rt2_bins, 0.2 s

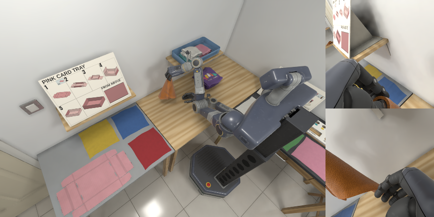R 539 88 129, 29 94 -15, 96 -29 5, 36, tips 15 21 124, 21 72 125, 4 72 125, -13 72 122, -28 75 109. L 636 205 388, 40 13 -91, -33 -90 -28, 0, tips 14 -38 125, 21 -50 126, 4 -50 126, -13 -47 122, -27 -49 110. Base. Camera -64 766 1225, 47 -35 -81, -57 -82 2

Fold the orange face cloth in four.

0 125 127 135 134 128 111 161 128 128 128 128 128 128 128 128 128 128 128 128 128 128 128 135 128 129 118 121 147 255 128 128 128 128 128 128 128 128 128 128 128 128 128 128 128 128 128 128
